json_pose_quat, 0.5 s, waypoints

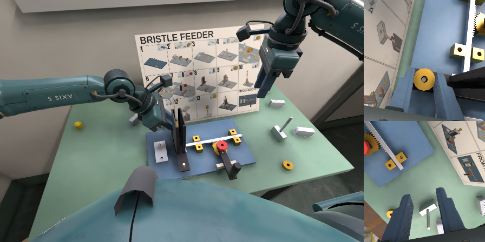R 400 -301 981, 0 0 -100, 94 -34 0, 32. L 422 -58 863, 0 -58 -82, -100 1 -1, 27. Base. Head -12 50. Camera 105 -16 1257, 63 -13 -77, -21 -98 0
{"right": {"position": [0.400, -0.301, 0.981], "rotation": [0.001, -0.820, -0.573, 0.001], "gripper": 0.032}, "left": {"position": [0.422, -0.058, 0.863], "rotation": [0.212, 0.671, -0.677, 0.216], "gripper": 0.027}, "base": [0.000, 0.000, 0.000], "head": [-0.210, 0.871]}

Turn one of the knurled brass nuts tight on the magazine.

{"left": {"position": [0.423, -0.058, 0.863], "rotation": [0.243, 0.558, -0.773, 0.178], "gripper": 0.000}, "base": [0.000, 0.000, 0.001]}
